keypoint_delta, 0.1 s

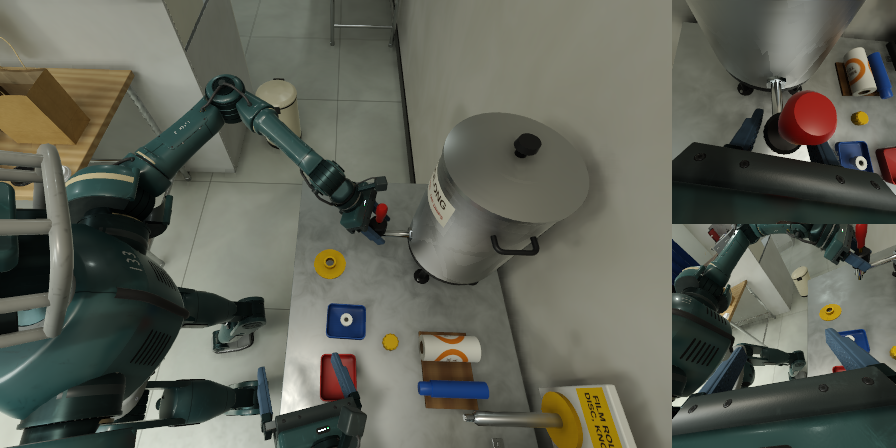R -50 547 39, -33 46 83, 93 30 21, 110. L 121 687 367, 64 75 -18, -27 -1 -96, 57. Base. Camera 839, 1 87 48, 100 -1 0

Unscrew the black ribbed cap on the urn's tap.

R500500500 L508500519461499465504498446
